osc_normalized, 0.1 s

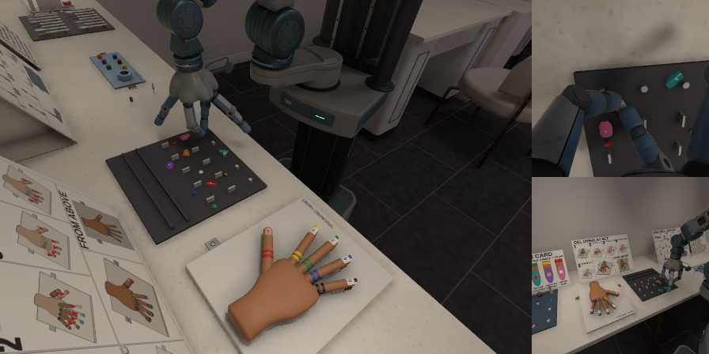R 435 -105 44, -5 10 -99, 89 46 0, 5, tips 0 -12 157, 117 0 143, 0 12 158, -116 0 145. Base. Camera 860 379 510, -60 -38 -70, -61 79 9

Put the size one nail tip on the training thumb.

[0.031, 0.070, 0.071, -0.001, -0.002, -0.164, 1.00, 0.000, 0.000, 0.000, 0.000, 0.000, 0.000, 0.000, 0.000, 0.000, 0.000, 0.000, 0.000, 0.000, 0.000, 0.000]
